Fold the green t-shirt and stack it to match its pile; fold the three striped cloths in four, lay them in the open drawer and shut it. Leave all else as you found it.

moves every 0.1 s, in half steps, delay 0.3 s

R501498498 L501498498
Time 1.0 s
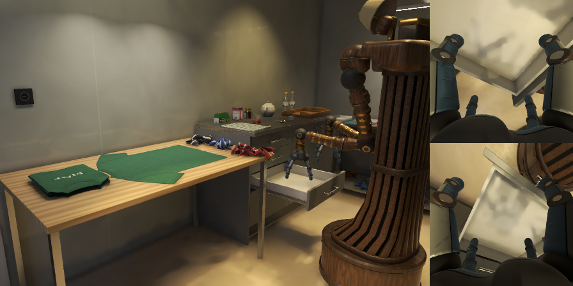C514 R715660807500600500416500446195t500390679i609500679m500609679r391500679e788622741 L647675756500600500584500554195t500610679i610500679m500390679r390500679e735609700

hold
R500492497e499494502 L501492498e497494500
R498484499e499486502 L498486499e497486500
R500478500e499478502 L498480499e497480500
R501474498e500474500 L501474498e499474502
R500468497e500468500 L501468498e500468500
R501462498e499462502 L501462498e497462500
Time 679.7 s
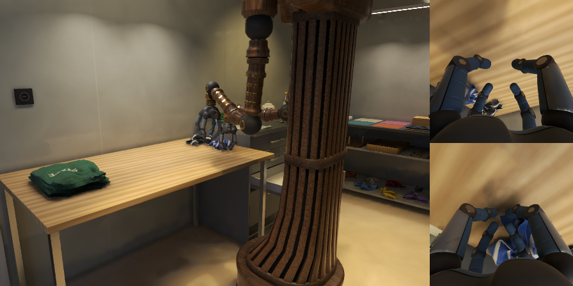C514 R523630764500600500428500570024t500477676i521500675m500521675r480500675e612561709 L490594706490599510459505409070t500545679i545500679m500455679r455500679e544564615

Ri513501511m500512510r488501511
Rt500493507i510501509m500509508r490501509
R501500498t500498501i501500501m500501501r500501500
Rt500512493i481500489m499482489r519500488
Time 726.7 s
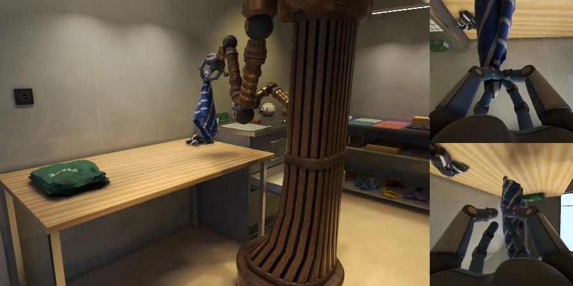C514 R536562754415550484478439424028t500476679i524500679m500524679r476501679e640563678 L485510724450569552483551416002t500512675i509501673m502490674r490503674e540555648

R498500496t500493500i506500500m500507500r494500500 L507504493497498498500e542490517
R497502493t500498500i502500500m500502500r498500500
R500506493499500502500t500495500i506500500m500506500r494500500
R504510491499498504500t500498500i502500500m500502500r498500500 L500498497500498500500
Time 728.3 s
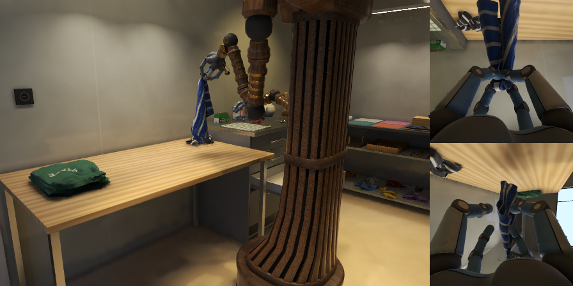C514 R539570750412542480486436425061t500460679i540500679m500540679r460500679e644562671 L486509724449571549487550414002t500512675i509501673m502490674r490503674e554552656

R504506491t500492500
hold
Re510500507
hold
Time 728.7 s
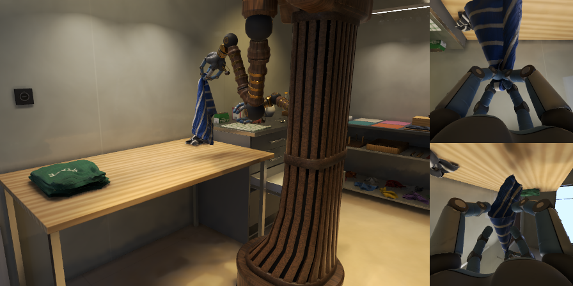C514 R540572748410539479489435425073t500453679i546500679m500546679r454500679e645562668 L486509724449571549487550414002t500512675i509501673m502490674r490503674e554552656

Re515500510
R502502497t500497500i504500500m500503500r497500500
R505506493500498503500
R505508493499498504500i503500500m500503500
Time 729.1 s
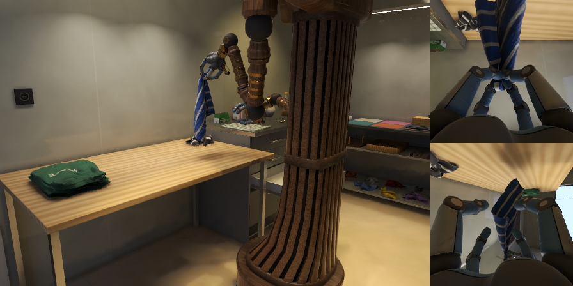C514 R540573747410539479490435425083t500448679i551500679m500551679r449500679e646562669 L486509724449571549487550414002t500512675i509501673m502490674r490503674e554552656

hold
Rr499500500
hold
R501498496
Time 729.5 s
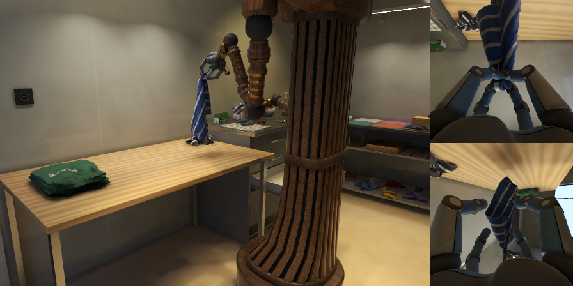C514 R541574747410537478491434425089t500446679i555500679m500554679r446500679e648561669 L486509724449571549487550414002t500512675i509501673m502490674r490503674e554552656

hold
hold
R501498496 L499498494
hold
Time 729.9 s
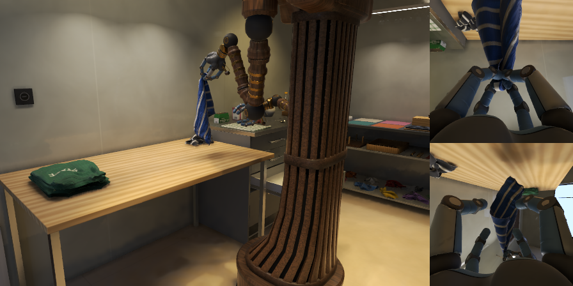C514 R541574747410537478492434425089t500446679i555500679m500555679r445500679e648561669 L486509724449571549487550414002t500512675i509501673m502490674r490503674e554552656

hold
hold
hold
B500505500
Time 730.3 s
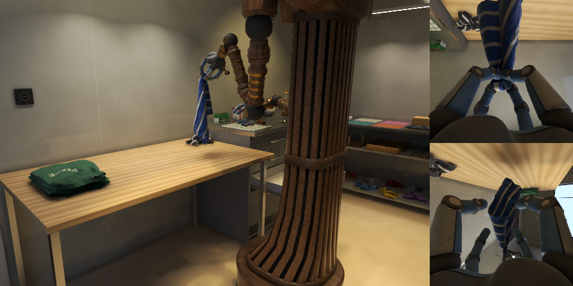C514 R541574746410537478491434425090t500446679i555500679m500555679r445500679e649561668 L486509724449571549487550414002t500512675i509501673m502490674r490503674e554552656

B499514500
B497526499
B496537499
B496547499
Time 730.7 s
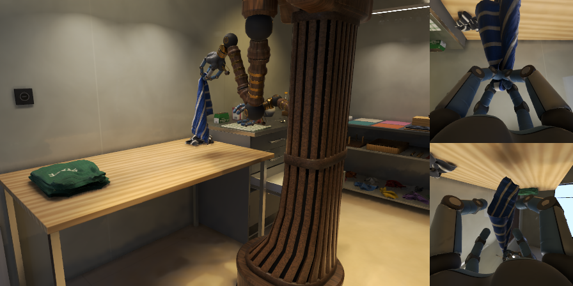C514 R541574746410537478492434425090t500446679i555500679m500555679r445500679e648561668 L486509724449571549487550414002t500512675i509501673m502490674r490503674e553552655

R496498492 B495554499
L500500497 B494559498
B494562498
B495563498
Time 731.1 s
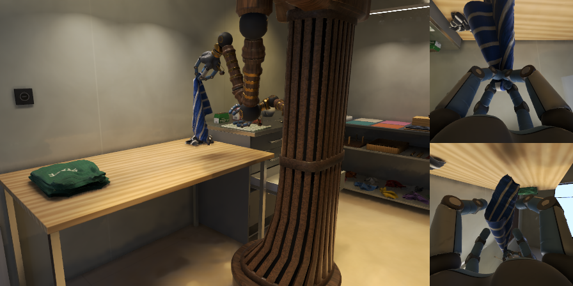C514 R531574734410537478491434425090t500446679i555500679m500555679r445500679e639561656 L476509711449571549487550414002t500512675i509501673m502490674r490503674e543552643

B495561498
B494557498
B495552499
B496544499
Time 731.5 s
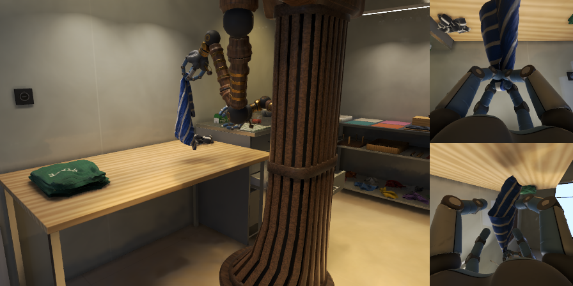C514 R514574713410537478491434425090t500446679i555500679m500555679r445500679e621561634 L459509690449571550486550415002t500512675i509501673m502490674r490503674e527552622

B497534499
B497524499
B499513500
hold
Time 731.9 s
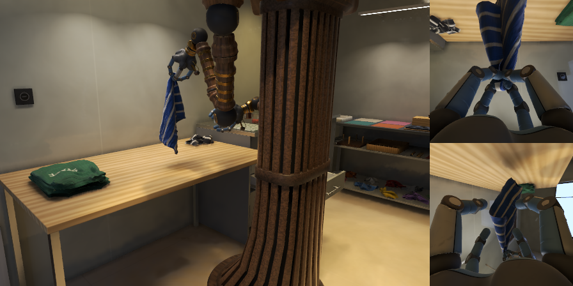C514 R500574694410537479490435425090t500446679i555500679m500555679r445500679e607561615 L444509672450571550486550415002t500512675i509501673m502490674r490503674e512552604

hold
hold
hold
hold
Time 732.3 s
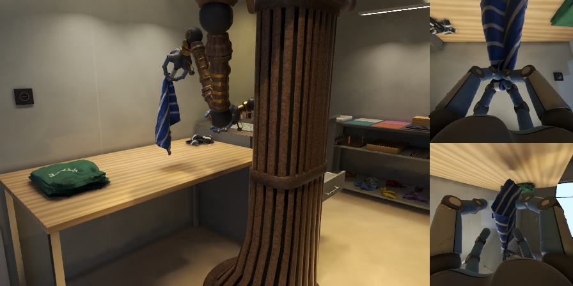C514 R495574689410537479490435425090t500446679i555500679m500555679r445500679e602561610 L440509667450571550485550415002t500512675i509501673m502490674r490503674e507552598

hold
hold
hold
hold
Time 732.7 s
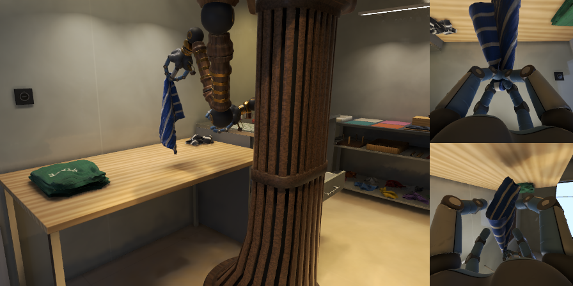C514 R496574690410537479490434425090t500446679i555500679m500555679r445500679e603561610 L441509668450571550485550415002t500512675i509501673m502490674r490503674e508552599

hold
hold
hold
hold
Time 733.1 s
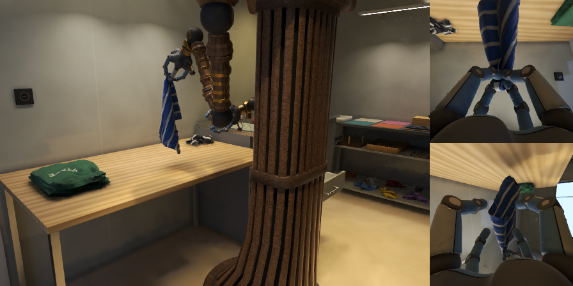C514 R496574690410537479490434425090t500446679i555500679m500555679r445500679e602561610 L441509668450571550485550415002t500512675i509501673m502490674r490503674e508552598

hold
hold
hold
hold
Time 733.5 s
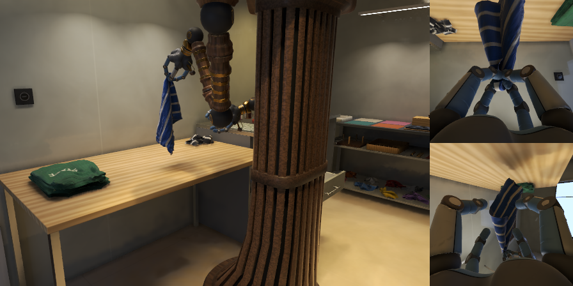C514 R496574690410537479490434425090t500446679i555500679m500555679r445500679e602561610 L441509668450571550485550415002t500512675i509501673m502490674r490503674e508552599

hold
hold
hold
hold
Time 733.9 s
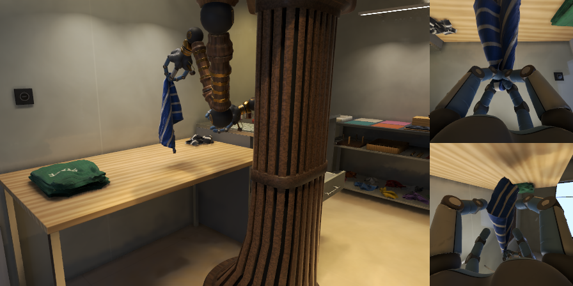C514 R496574690410537479490434425090t500446679i555500679m500555679r445500679e602561610 L441509668450571550485550415002t500512675i509501673m502490674r490503674e508552599

hold
hold
hold
hold
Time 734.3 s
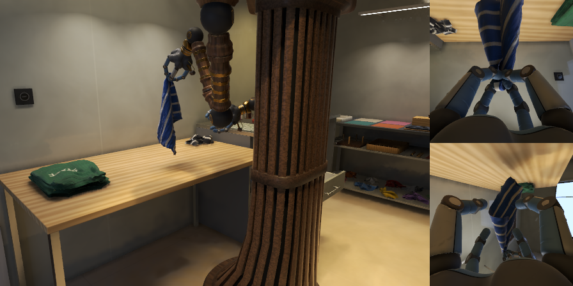C514 R496574690410537479490434425090t500446679i555500679m500555679r445500679e602561610 L441509668450571550485550415002t500512675i509501673m502490674r490503674e508552599

hold
hold
hold
hold
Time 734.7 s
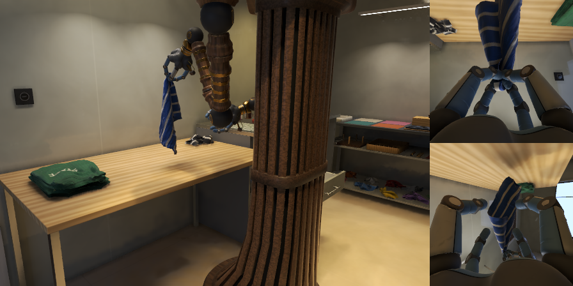C514 R496574690410537479490434425090t500446679i555500679m500555679r445500679e602561610 L441509668450571550485550415002t500512675i509501673m502490674r490503674e508552599

hold
hold
hold
hold
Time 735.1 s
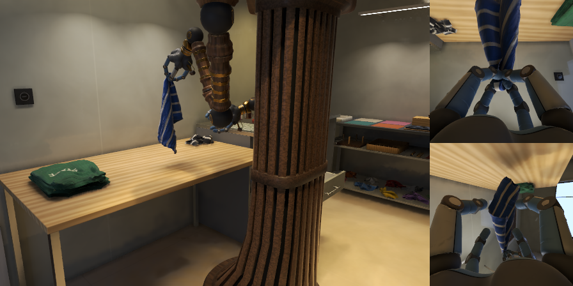C514 R496574690410537479490434425090t500446679i555500679m500555679r445500679e602561610 L441509668450571550485550415002t500512675i509501673m502490674r490503674e508552599

hold
hold
hold
hold
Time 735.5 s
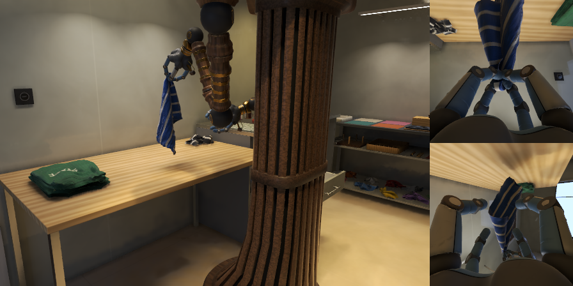C514 R496574690410537479490434425090t500446679i555500679m500555679r445500679e602561610 L441509668450571550485550415002t500512675i509501673m502490674r490503674e508552599

hold
hold
hold
hold
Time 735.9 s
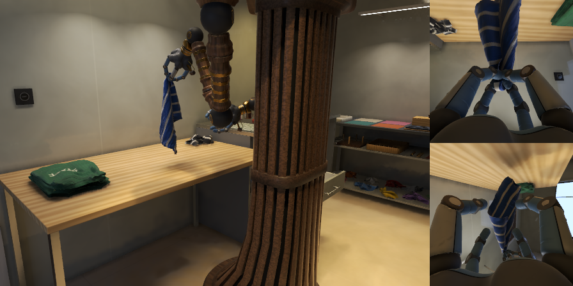C514 R496574690410537479490434425090t500446679i555500679m500555679r445500679e602561610 L441509668450571550485550415002t500512675i509501673m502490674r490503674e508552599

hold
hold
hold
hold
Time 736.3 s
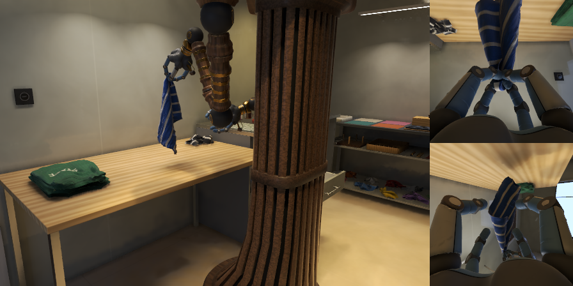C514 R496574690410537479490434425090t500446679i555500679m500555679r445500679e602561610 L441509668450571550485550415002t500512675i509501673m502490674r490503674e508552599

hold
hold
hold
hold
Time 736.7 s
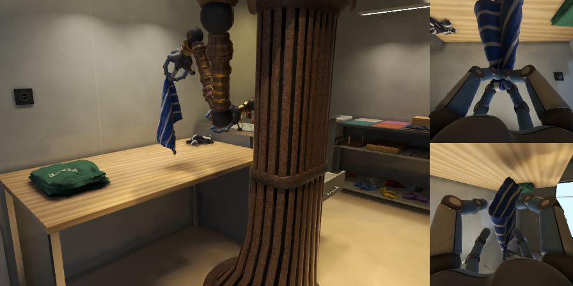C514 R496574690410537479490434425090t500446679i555500679m500555679r445500679e602561610 L441509668450571550485550415002t500512675i509501673m502490674r490503674e508552599

hold
hold
hold
hold
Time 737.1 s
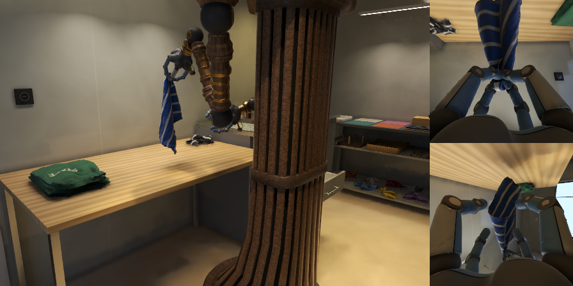C514 R496574690410537479490434425090t500446679i555500679m500555679r445500679e602561610 L441509668450571550485550415002t500512675i509501673m502490674r490503674e508552599

hold
hold
hold
hold
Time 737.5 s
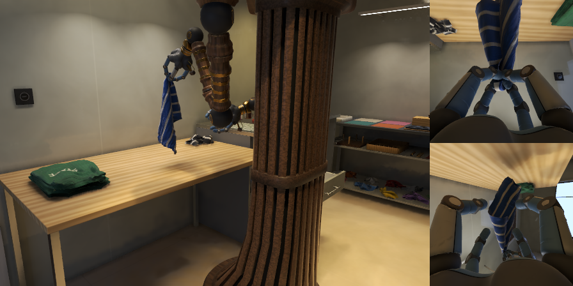C514 R496574690410537479490434425090t500446679i555500679m500555679r445500679e602561610 L441509668450571550485550415002t500512675i509501673m502490674r490503674e508552599

hold
hold
hold
hold
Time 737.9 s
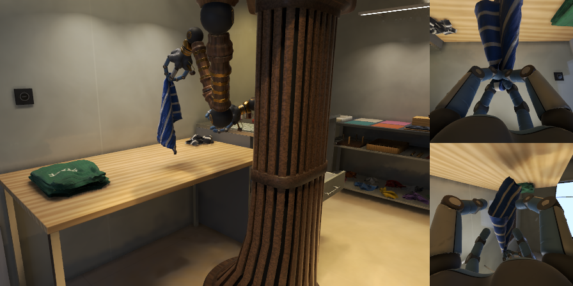C514 R496574690410537479490434425090t500446679i555500679m500555679r445500679e602561610 L441509668450571550485550415002t500512675i509501673m502490674r490503674e508552599

hold
hold
hold
hold
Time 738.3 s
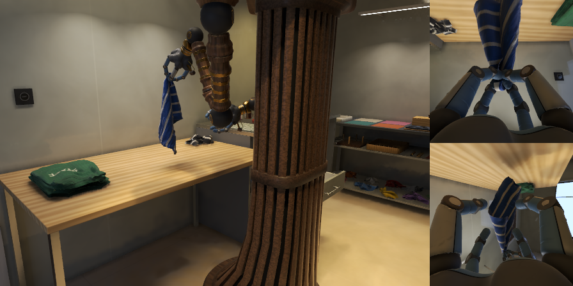C514 R496574690410537479490434425090t500446679i555500679m500555679r445500679e602561610 L441509668450571550485550415002t500512675i509501673m502490674r490503674e508552599

hold
hold
hold
hold
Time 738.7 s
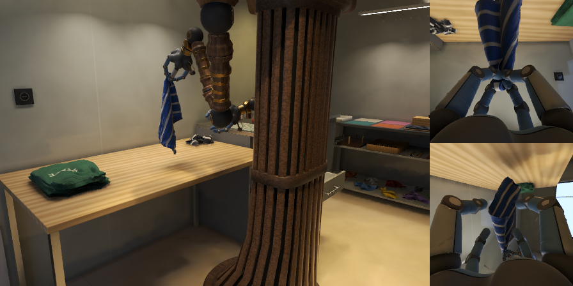C514 R496574690410537479490434425090t500446679i555500679m500555679r445500679e602561610 L441509668450571550485550415002t500512675i509501673m502490674r490503674e508552599

hold
hold
hold
hold
hold
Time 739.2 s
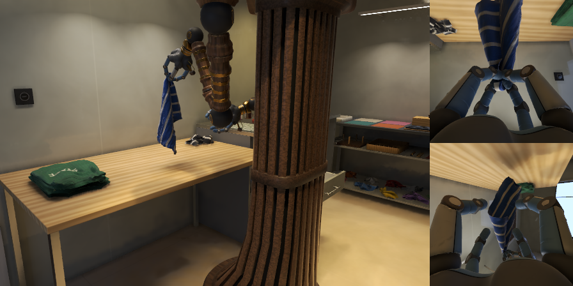C514 R496574690410537479490434425090t500446679i555500679m500555679r445500679e602561610 L441509668450571550485550415002t500512675i509501673m502490674r490503674e508552599

hold
hold
hold
hold
